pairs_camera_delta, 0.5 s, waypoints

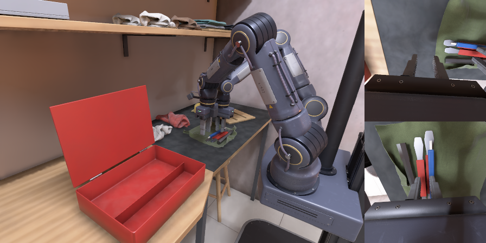R 192 37 1050, -2 93 37, -76 -26 59, 19. L 104 41 923, -3 93 38, 63 -28 72, 34. Base. Camera 471, 2 -93 -38

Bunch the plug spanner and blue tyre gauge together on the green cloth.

R: position x=+20 y=+14 z=-31 rotation rx=+0.3 ry=-3.8 rz=-1.5 grip=+3 | base forward=+0 left=+0 turn_left=+0.0
